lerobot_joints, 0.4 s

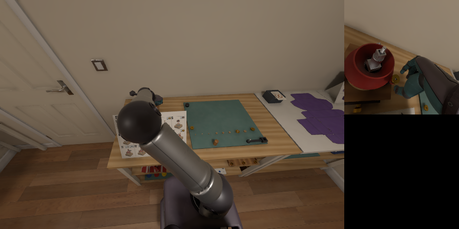R joints -59 44 -43 88 -1 32 54, 602 226 168, 1 0 -100, 93 -37 0, 23, tips 15 20 124, 15 74 125, 6 44 74, -10 41 66, -21 39 59. Torso joints 727. Base. Camera 20 150 759, 65 -5 -76, -8 -100 0
{"j1.pos": -59.2, "j2.pos": 43.9, "j3.pos": -43.3, "j4.pos": 88.1, "j5.pos": -0.8, "j6.pos": 32.2, "j7.pos": 54.3, "grip.pos": 24, "thumb_x.pos": 15.0, "thumb_y.pos": 20.4, "thumb_z.pos": 124.4, "index_x.pos": 15.1, "index_y.pos": 73.8, "index_z.pos": 125.4, "middle_x.pos": 6.5, "middle_y.pos": 43.6, "middle_z.pos": 73.8, "ring_x.pos": -10.0, "ring_y.pos": 40.6, "ring_z.pos": 65.6, "little_x.pos": -21.5, "little_y.pos": 39.2, "little_z.pos": 59.4, "t1.pos": 726.8, "forward.pos": 0.0, "left.pos": 0.0, "turn_left.pos": 0.0}

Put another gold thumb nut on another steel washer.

{"j1.pos": -54.8, "j2.pos": 34.7, "j3.pos": -45.2, "j4.pos": 100.0, "j5.pos": -3.1, "j6.pos": 25.8, "j7.pos": 47.8, "grip.pos": 25, "thumb_x.pos": 14.9, "thumb_y.pos": 19.6, "thumb_z.pos": 123.9, "index_x.pos": 15.0, "index_y.pos": 74.1, "index_z.pos": 125.3, "middle_x.pos": 5.8, "middle_y.pos": 44.0, "middle_z.pos": 73.2, "ring_x.pos": -10.0, "ring_y.pos": 40.7, "ring_z.pos": 66.0, "little_x.pos": -20.9, "little_y.pos": 38.9, "little_z.pos": 59.2, "t1.pos": 726.8, "forward.pos": 0.0, "left.pos": -0.1, "turn_left.pos": 0.0}
